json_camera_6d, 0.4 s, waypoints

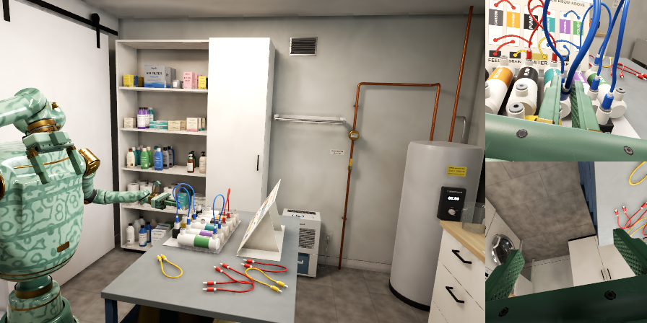R -501 37 864, 37 93 6, 22 -15 96, 110. L -336 216 1578, 92 13 -37, -39 23 -89, 14. Base. Camera 642, 4 -98 -17
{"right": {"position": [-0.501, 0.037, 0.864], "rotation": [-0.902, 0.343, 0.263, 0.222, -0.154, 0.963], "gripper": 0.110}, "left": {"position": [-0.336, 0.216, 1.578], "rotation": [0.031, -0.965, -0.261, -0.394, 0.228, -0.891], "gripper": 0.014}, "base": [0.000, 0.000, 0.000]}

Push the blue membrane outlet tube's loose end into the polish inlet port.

{"right": {"position": [-0.501, 0.037, 0.864], "rotation": [-0.902, 0.344, 0.263, 0.222, -0.154, 0.963], "gripper": 0.110}, "left": {"position": [-0.373, 0.206, 1.557], "rotation": [0.125, -0.957, -0.263, -0.385, 0.197, -0.901], "gripper": 0.001}, "base": [0.000, 0.000, 0.000]}
